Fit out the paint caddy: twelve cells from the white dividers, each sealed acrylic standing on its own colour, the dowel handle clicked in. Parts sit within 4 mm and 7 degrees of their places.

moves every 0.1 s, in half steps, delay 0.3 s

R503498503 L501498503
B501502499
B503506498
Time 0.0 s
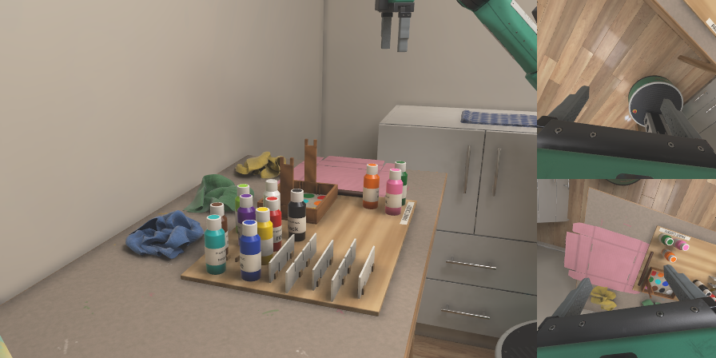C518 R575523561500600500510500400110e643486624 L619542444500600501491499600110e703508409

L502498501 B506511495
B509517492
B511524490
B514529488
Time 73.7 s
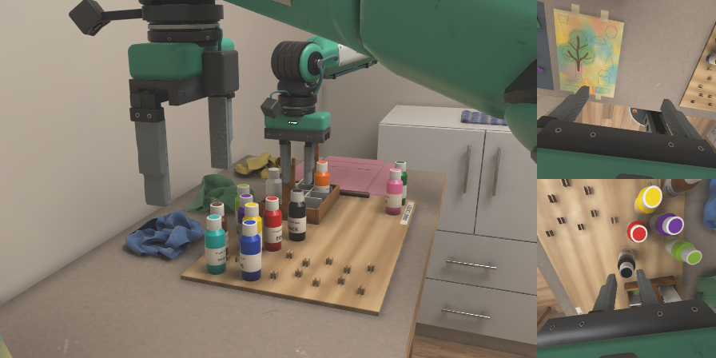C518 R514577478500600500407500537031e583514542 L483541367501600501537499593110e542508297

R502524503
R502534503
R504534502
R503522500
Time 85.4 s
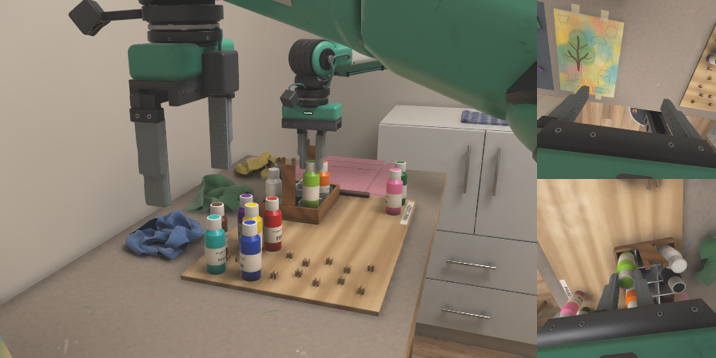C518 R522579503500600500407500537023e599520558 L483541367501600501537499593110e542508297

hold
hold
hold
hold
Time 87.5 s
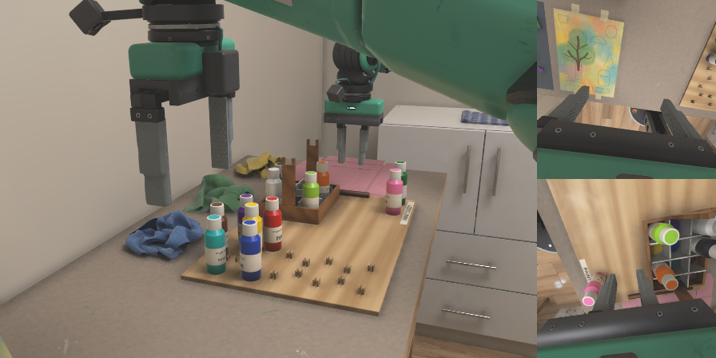C518 R546576507499600500407499537031e616520566 L483541367501600501537499593110e542508297

R559508510
R532510505
R511504501
hold
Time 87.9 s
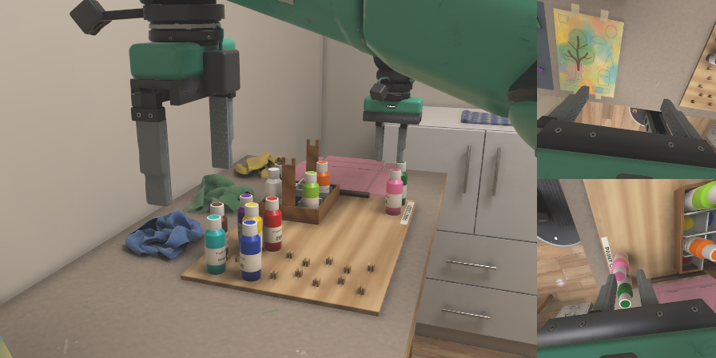C518 R565576511499600500407499537031e634524572 L484541367501600501537499593110e542508297

hold
hold
hold
hold
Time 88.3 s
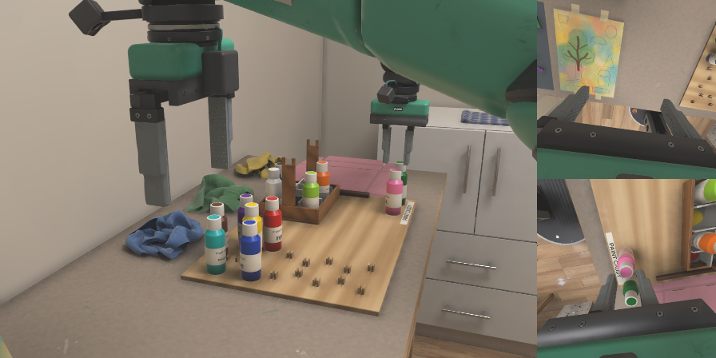C518 R567577511500600500407500537031e638526573 L483541367501600501537499593110e542508297

R502500499
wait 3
R503514498500500500505
R503530498
R502532499
R500526500
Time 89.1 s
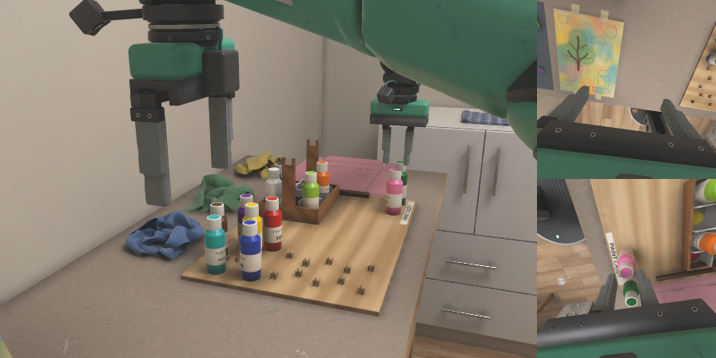C518 R567578511500600500407500537031e638526573 L483541367501600501537499593110e542508297

R503516500
hold
R502498499
hold
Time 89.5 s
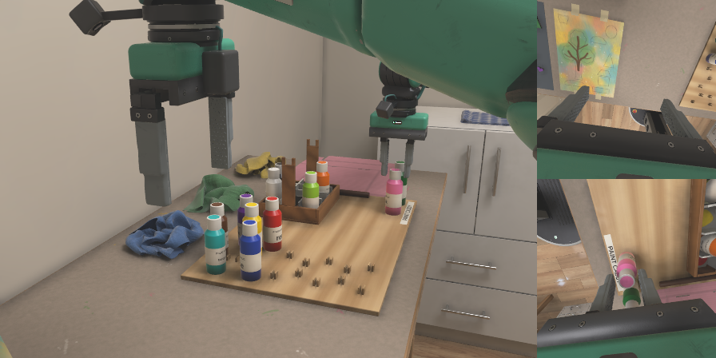C518 R567584511500600500407500537036e637529574 L483541367501600501537499593110e542508297

hold
hold
R503498500500498500482
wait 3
R500488500500500500492
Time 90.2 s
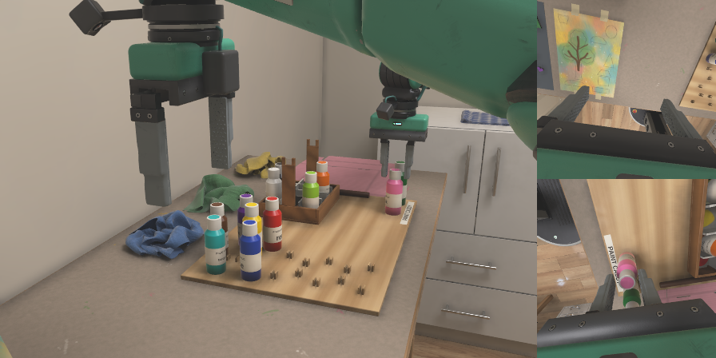C518 R567585511500600500407500536036e637529574 L483541367501600501537499593110e542508297

R500466500
R495438504e501474492
R485414509e499462488
R469404516
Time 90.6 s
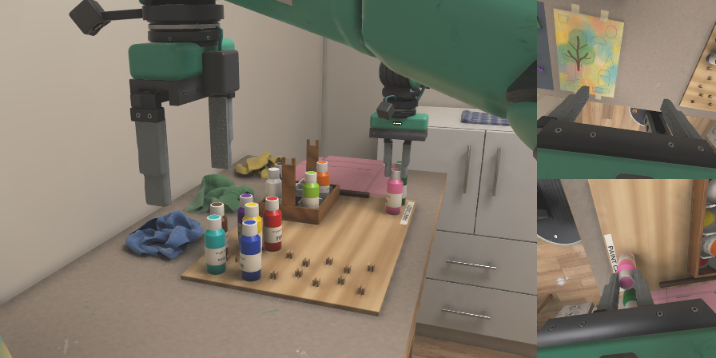C518 R567584511500600500407500536022e637529574 L483541367501600501537499593110e542508297

R454408526
R437420536
R423434542e455472482
R416450545e448474479
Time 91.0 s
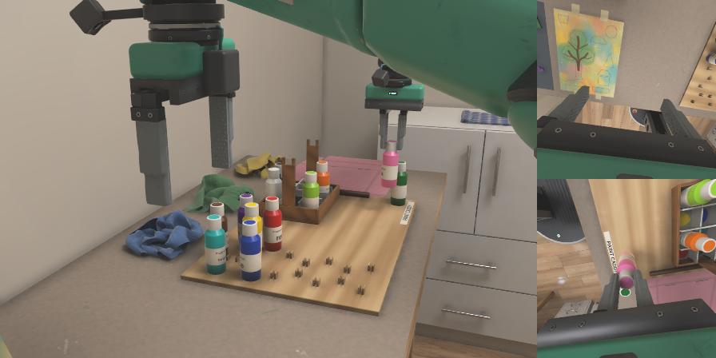C518 R563567513500600500407500536022e636522572 L484541367501600501537499593110e542508297

R411462549e444480477
R408474551e439486477
R406482552e432490474
R406488552e431494473
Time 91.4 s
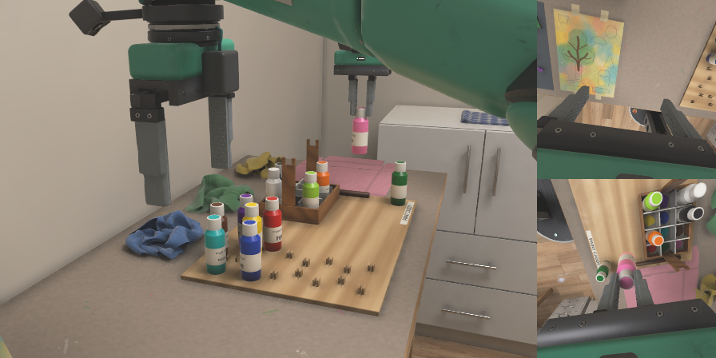C518 R547552521500600500407501536022e627516568 L483541367501600501537499593110e542508297

R410494550e430498471
R428512541e442506477
R452538527
R478566514
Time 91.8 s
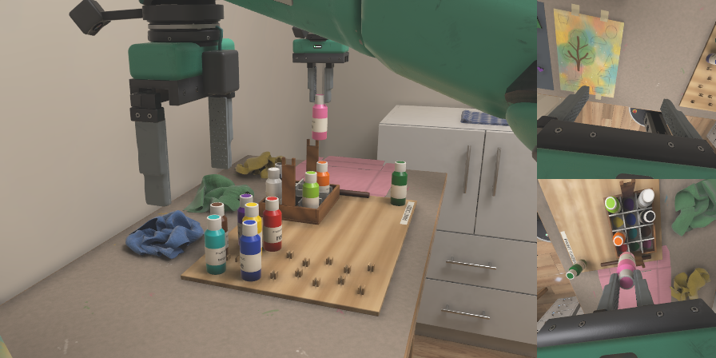C518 R526547533501600500407501536022e613514562 L483541367501600501537499593110e542508297

R495592506
R503592500
R503572500
R502544499e496514505
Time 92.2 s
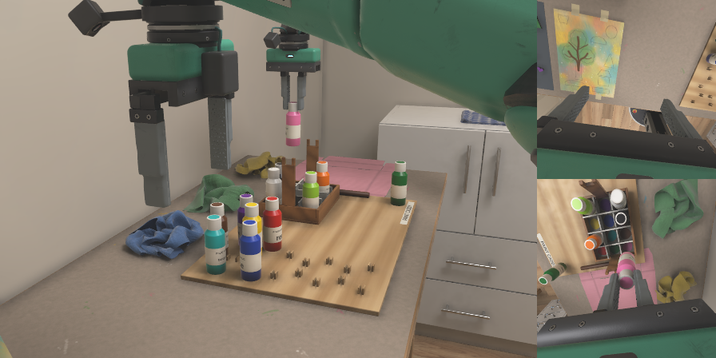C518 R514555539500600500407500536022e605517560 L483542367501600501537499593110e542508297

hold
R504500499
hold
hold
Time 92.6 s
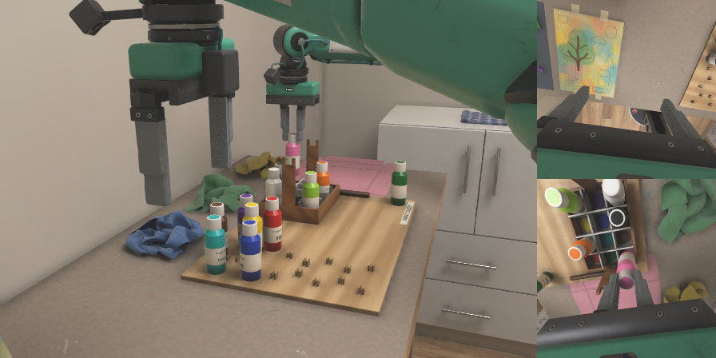C518 R514572539500600500407500536022e605523563 L483541367501600501537499593110e542508297

R501502502499502498500
R500512500
R502530499
R503542500
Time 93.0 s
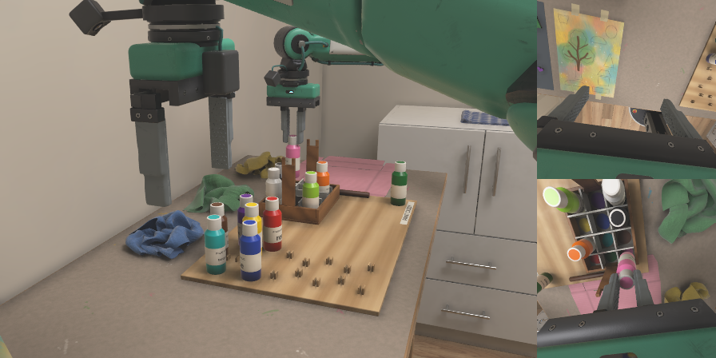C518 R515572539500600500407500536022e606523563 L483541367501600501537499593110e542508297

R503542500
R503534500
R502518499
hold
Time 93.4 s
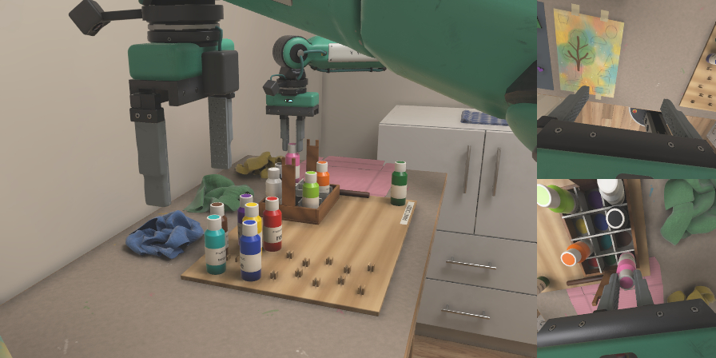C518 R514578539501600500407501537022e605526564 L483541367501600501537499593110e542508297

hold
hold
R503498500
R503498500500500500510
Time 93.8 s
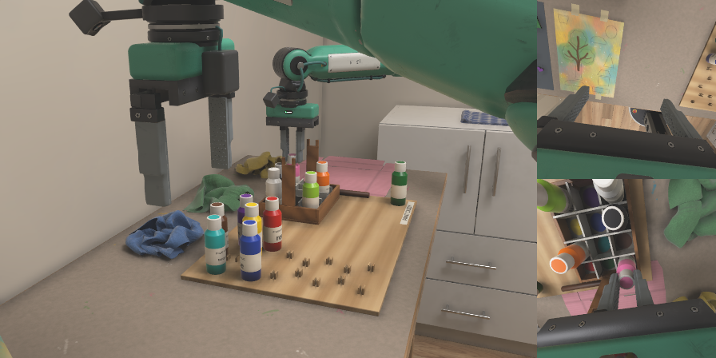C518 R514583539501600500407501537022e605528565 L483541367501600501537499593110e542508297

R503498500500500500508
hold
hold
R503494500
R503476500
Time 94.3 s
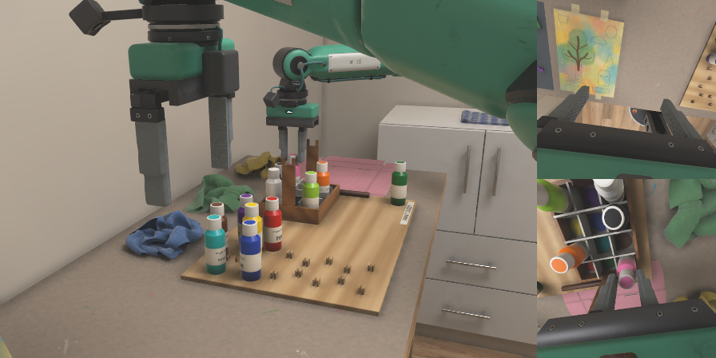C518 R514583539501600500407501537030e605528565 L483541367501600501537499593110e542508297

R503456500
R508438497e503472490
R521430494
R554444488
R588466480
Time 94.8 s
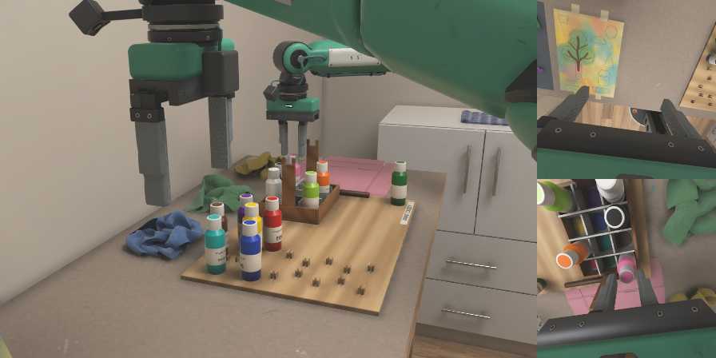C518 R515578539501600500407501537030e605526564 L483541367501600501537499593110e542508297

R607484478
R610496478500500500500e582506527
R608500477e581508523
R610500473500500500500
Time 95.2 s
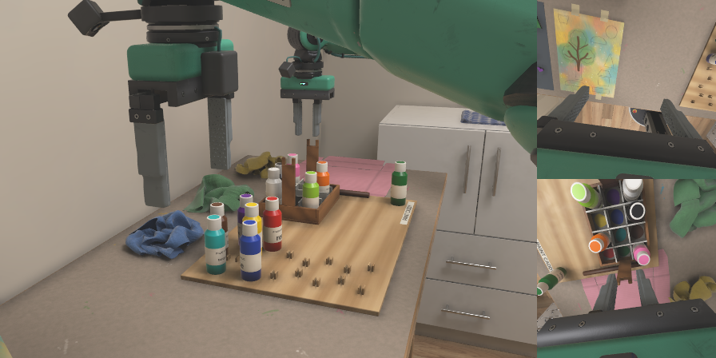C518 R525567536500600500407500537030e614522566 L483542367501600501537499593110e542508297

R610500473
R610504475
R601520477e574530514
R588536480e566532510
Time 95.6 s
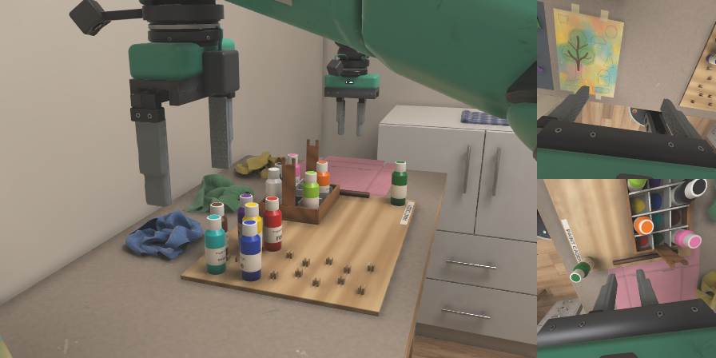C518 R549566531500600500407499537030e633525572 L483541367501600501537499593110e542508297

R559546485
R527546492
R509530498
hold
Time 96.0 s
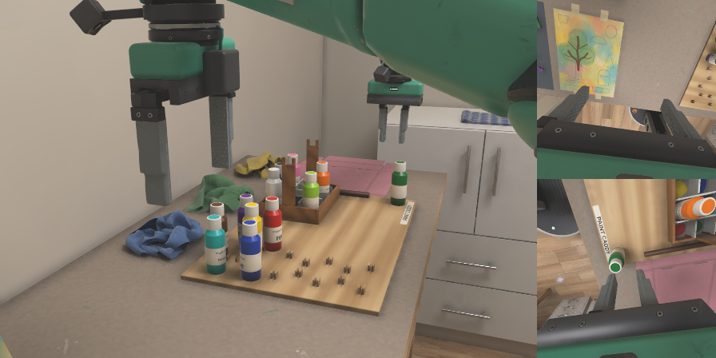C518 R570571526499600500407499537030e649531575 L484541367501600501537499593110e542508297

hold
hold
R500514497500500500506
R498530494
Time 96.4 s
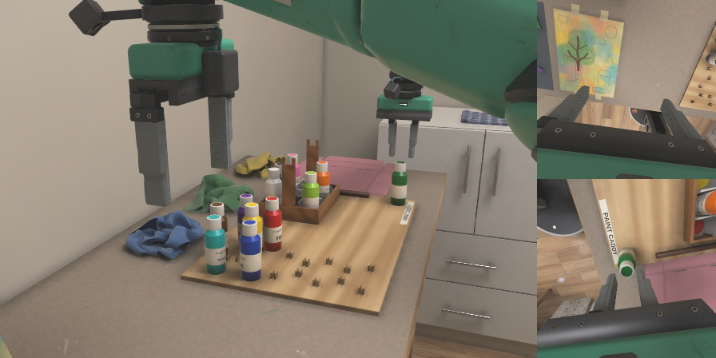C518 R574577526500600500407500537030e652535576 L483541367501600501537499593110e542508297

R498532497
R502526499
R503514500
R502504499
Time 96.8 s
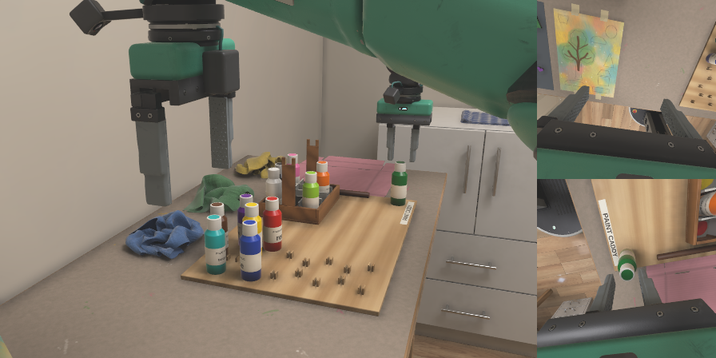C518 R573580525500600500407500537036e651536576 L483541367501600501537499593110e542508297

R502500499
hold
R502498499498498501481
hold
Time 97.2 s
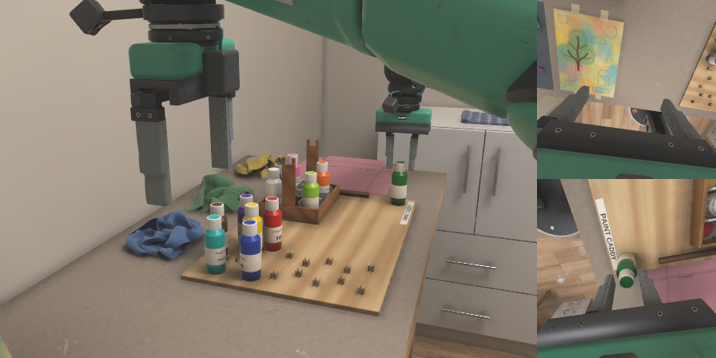C518 R573584525500600500407500537036e651537576 L483541367501600501537499593110e542508297

R503498500500500500500
hold
R502496499
R502478499501500502491
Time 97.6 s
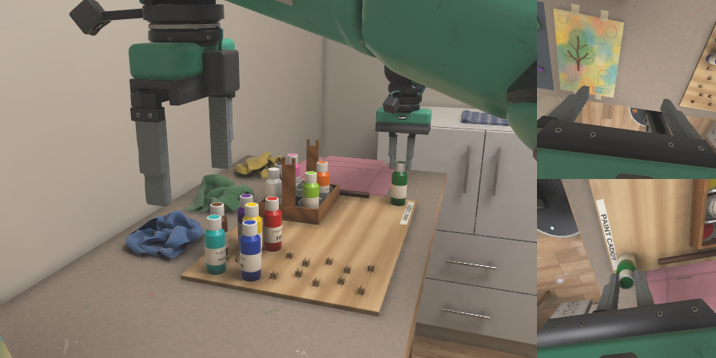C518 R573584525500600500407500536023e652537576 L483541367501600501537499593110e542508297

R500454500
R491424502e487466493
R480404503e474454490
R465400507e462448487
R450406511e449448484
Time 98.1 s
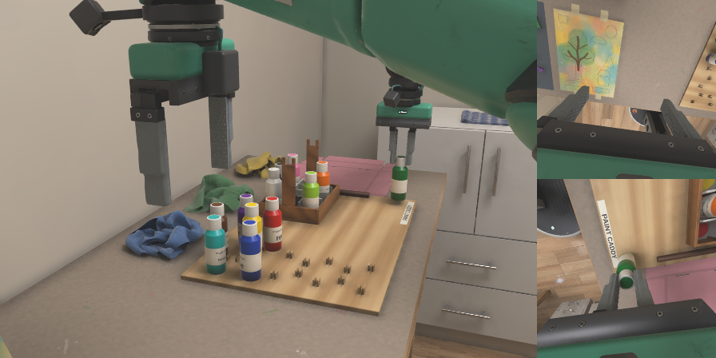C518 R573580525500600500407500536023e651536576 L483541367501600501537499593110e542508297

R433418514e436448479
R418432515500500500500e429452477
R408448518e422458474
R402460520e418466473
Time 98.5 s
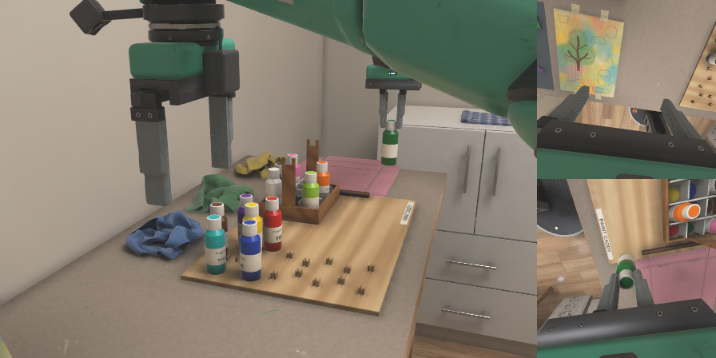C518 R565559527500600500407500536023e644525573 L483541367501600501537499593110e542508297

R396472523e415472469
R398482521
R411490519
R431500516
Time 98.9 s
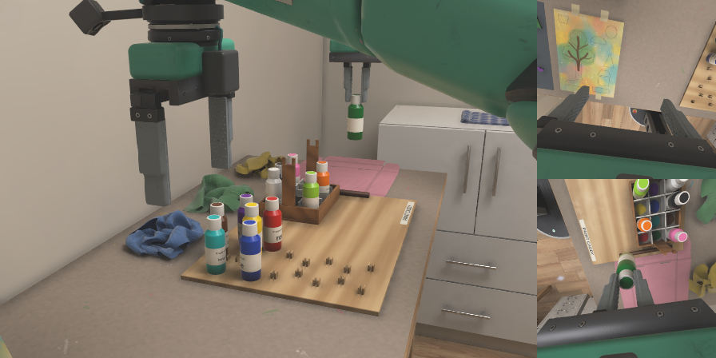C518 R545547531501600499407501536023e628516568 L483541367501600501537499593110e542508297

R462522509
R491544505
R504554502
R503550500500500500500e501516507
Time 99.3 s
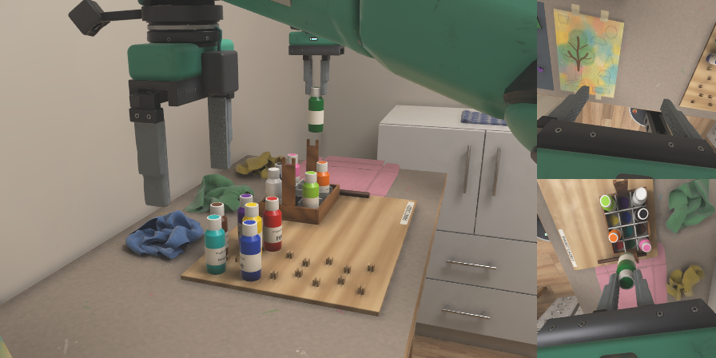C518 R525544534500600500407500536023e613513562 L483542367501600501537499593110e542508297

R502530499
hold
hold
hold
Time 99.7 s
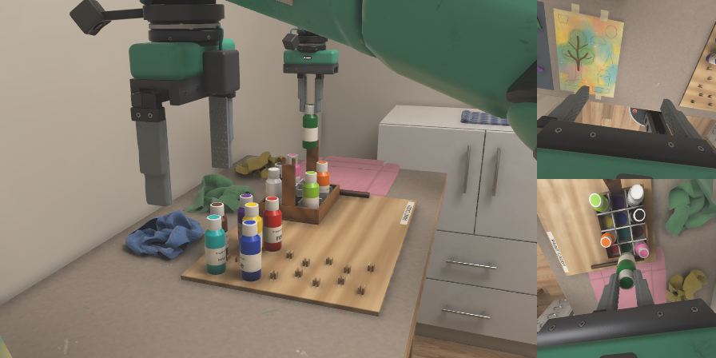C518 R524555535500600500407500536023e612517563 L484541367501600501537499593110e542508297

R504504502502502499500
R502512503
R503526500
R502542499
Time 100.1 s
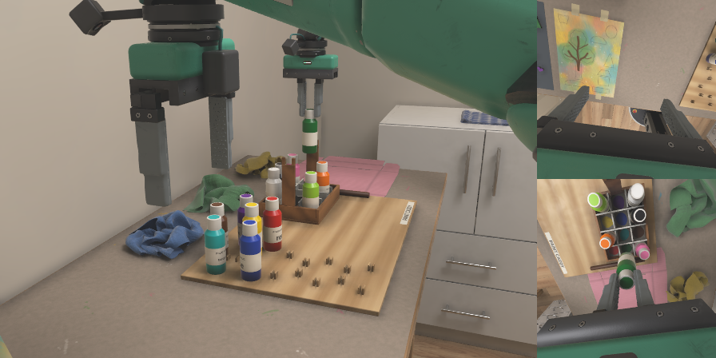C518 R524556535500600500407500536023e612517564 L483541367501600501537499593110e542508297

R503564500
R503580500
R503576500e497528510
R503564500e498520507
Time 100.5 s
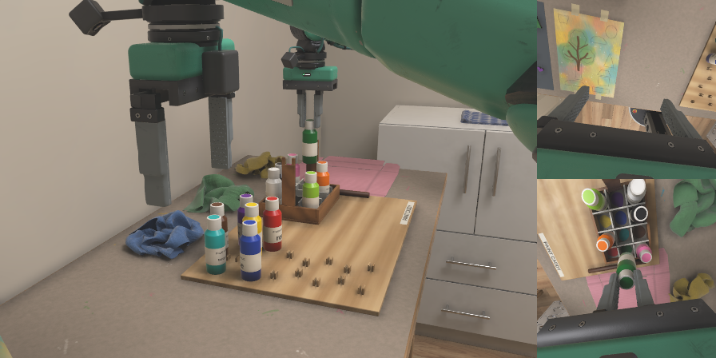C518 R524564535501600501407500537023e612520565 L483541367501600501537499593110e542508297

R502544499
R502528499
R503512500
hold
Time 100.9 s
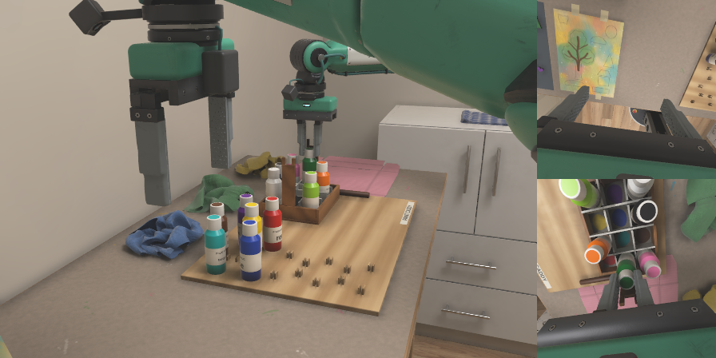C518 R524580535501600501407500537023e612526567 L483541367501600501537499593110e542508297

hold
hold
R502498499500498500510
R502498499500498500508
hold
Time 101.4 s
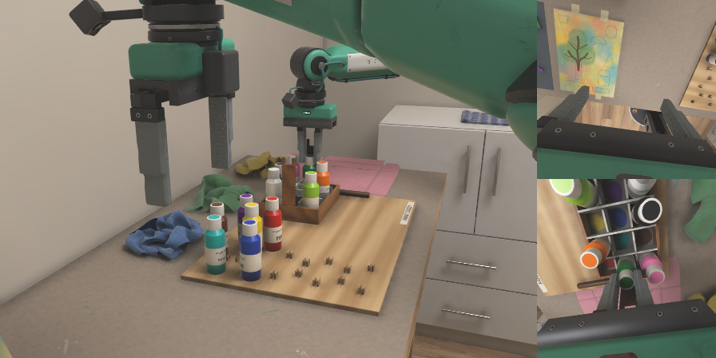C518 R524583535501600501407500537023e612527568 L483541367501600501537499593110e542508297

hold
hold
hold
R503488500
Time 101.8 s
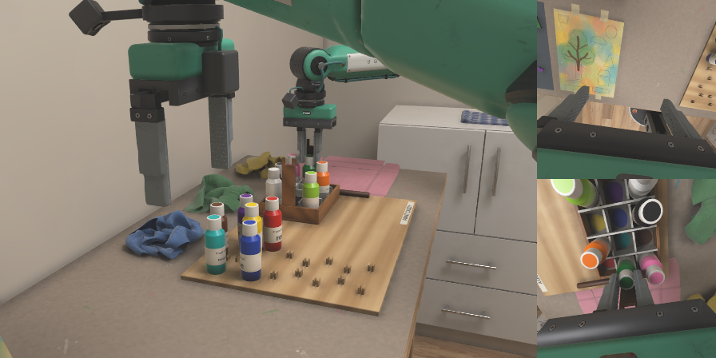C518 R524583535501600501407500536028e612527567 L483541367501600501537499593110e542508297

R503470500
R498450491
R492436473
R484442447
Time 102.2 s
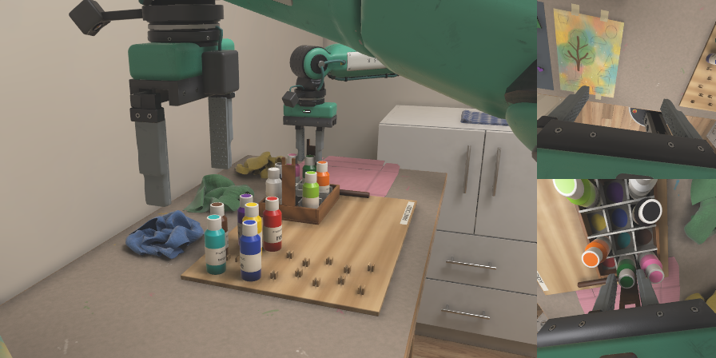C518 R524581535501600501407500536031e612527567 L483541367501600501537499593110e542508297

R477466422e454470467
R472486408e445474462
R470496406e441484460
R472500405498500501500e441486457
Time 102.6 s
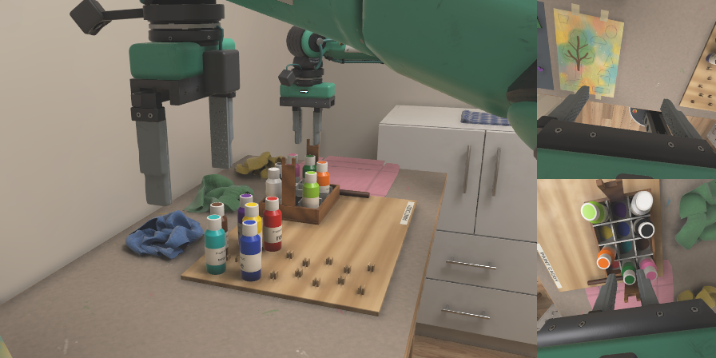C518 R521570527501600501407500536031e609522564 L484541367501600501537499593110e542508297

R471498404
R472496405
R472498405
R471500404
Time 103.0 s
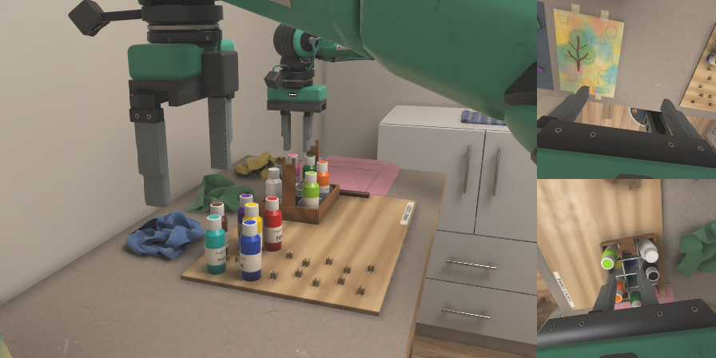C518 R514569506501600501407500536031e597517555 L483542367501600501537499593110e542508297

R471498404e445488439
R473506410
R476516417
R482528438
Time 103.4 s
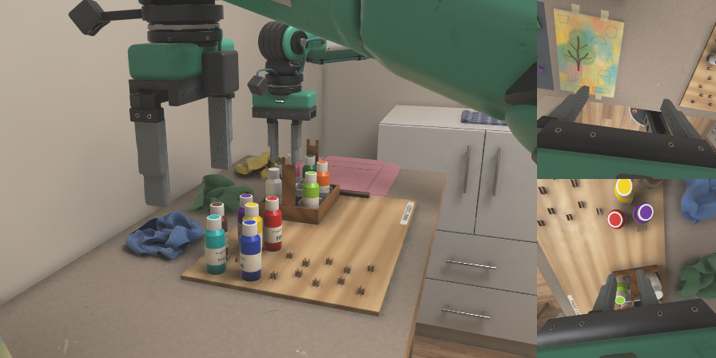C518 R508569484501600501407500536031e583515544 L483541367501600501537499593110e542508297

R490536467
R498530491
R503516500
hold
